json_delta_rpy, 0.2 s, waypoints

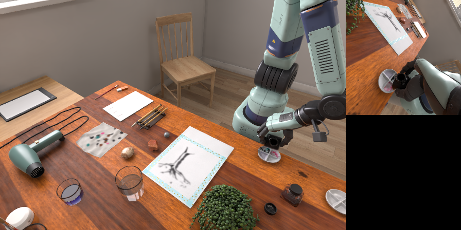R 178 86 60, -15 1 -99, 22 -97 -4, 41, tips 16 18 124, 24 75 125, 7 74 125, -10 43 56, -22 42 51. Camera 776 118 601, -59 -49 -64, -62 79 -3

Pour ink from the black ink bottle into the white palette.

{"arm": {"position": {"x": -1.8, "y": 0.1, "z": -5.0}, "rotation": {"roll": -1.9, "pitch": 9.5, "yaw": -0.1}, "grip": 0.27, "thumb": {"thumb_x": 1.9, "thumb_y": 20.0, "thumb_z": -4.1}, "index": {"index_x": -1.4, "index_y": -10.5, "index_z": -1.9}, "middle": {"middle_x": -0.3, "middle_y": -10.0, "middle_z": -2.8}, "ring": {"ring_x": -0.3, "ring_y": -0.5, "ring_z": -0.2}, "little": {"little_x": 0.5, "little_y": -0.4, "little_z": 0.3}}}
